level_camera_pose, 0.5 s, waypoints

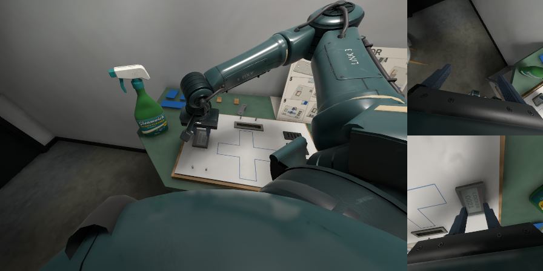R -7 369 332, 5 97 25, -99 1 15, 37. L -448 108 81, -30 88 36, 78 1 63, 105. Base. Head -31 49. Camera 417, 0 76 65, 100 0 0
R498592333505597525401501515037 L388527270470588536578501563105 B500500500 E500500

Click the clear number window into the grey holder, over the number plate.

R498596333505596527401501515037
